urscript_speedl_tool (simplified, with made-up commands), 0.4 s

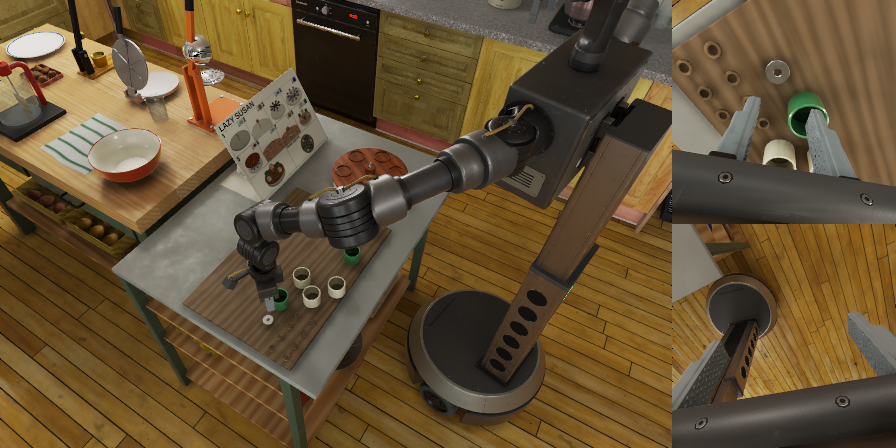R 635 638 1440, 0 100 0, 68 0 73, 110. L -174 1032 662, 1 100 0, -30 0 96, 43. Base. Camera 1138, 0 75 67, 100 0 0

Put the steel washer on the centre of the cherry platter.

right: speedl(in_tool([0.000, 0.000, 0.000, 0.00, 0.00, 0.00]), a=5)
right: rq_move(0)
left: speedl(in_tool([0.019, -0.018, 0.042, -0.01, 0.01, -0.01]), a=5)
left: rq_move(155)
set_base([0.000, 0.000, 0.000])
